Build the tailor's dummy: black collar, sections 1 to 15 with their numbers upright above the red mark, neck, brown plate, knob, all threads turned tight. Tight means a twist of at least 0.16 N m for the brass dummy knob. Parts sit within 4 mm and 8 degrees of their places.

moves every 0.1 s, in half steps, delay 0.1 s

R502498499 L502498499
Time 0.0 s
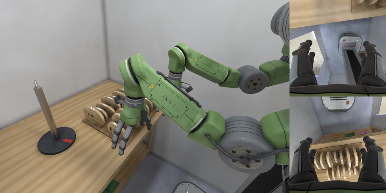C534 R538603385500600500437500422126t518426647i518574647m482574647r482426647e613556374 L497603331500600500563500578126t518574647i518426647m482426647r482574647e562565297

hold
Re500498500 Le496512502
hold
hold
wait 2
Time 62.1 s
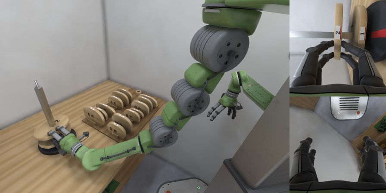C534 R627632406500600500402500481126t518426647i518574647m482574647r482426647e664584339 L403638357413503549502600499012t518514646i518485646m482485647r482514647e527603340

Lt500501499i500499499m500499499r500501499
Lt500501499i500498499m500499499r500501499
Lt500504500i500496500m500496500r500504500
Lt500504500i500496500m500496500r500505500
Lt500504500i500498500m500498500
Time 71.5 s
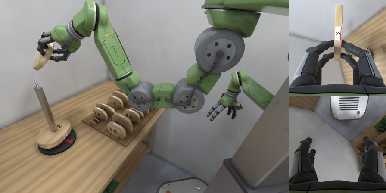C534 R627632406500600500402500481126t518426647i518574647m482574647r482426647e664584339 L405545377413545521550579535011t518513646i518486646m482486646r482513646e504578356

L470512446483526544500
L483526445483526544500
L498538446481528545500
L509552450481528545500
L509560454482524542500
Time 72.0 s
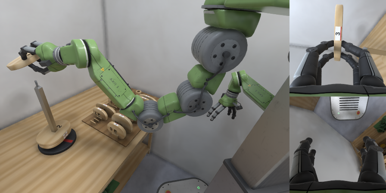C534 R628632406500600500402500481126t518426647i518574647m482574647r482426647e664584339 L402555363409515539520597511011t518513646i518486646m482486646r482513646e516594343

L506566460483522539500
L501560470487516530500
L497552479491510521500
L497536490495506512500
L501520497498504505500
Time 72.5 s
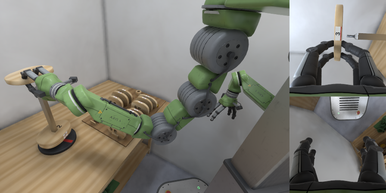C534 R627632406500600500402500481126t518426647i518574647m482574647r482426647e664584339 L402568357413501548501600500011t518513646i518486646m482486646r482513646e525601340

L503506501
L503500501
hold
hold
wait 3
L505494502
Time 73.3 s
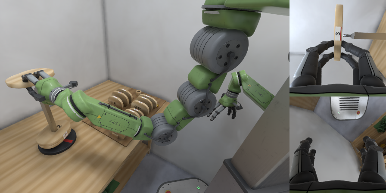C534 R627632406500600500402500481126t518426647i518574647m482574647r482426647e664584339 L402569357413500549501600500011t518513646i518486646m482486646r482513646e525601340

hold
hold
hold
L500502500
L503508501498500501500
L504516503497500499500
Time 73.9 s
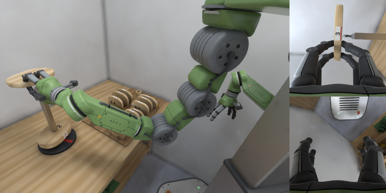C534 R627632406500600500402500481126t518426647i518574647m482574647r482426647e664584339 L402569357413501549501600500011t518513646i518486646m482486646r482513646e526601340

L504522503
L504526503499500498500
L503528501
L503526501
L503524501
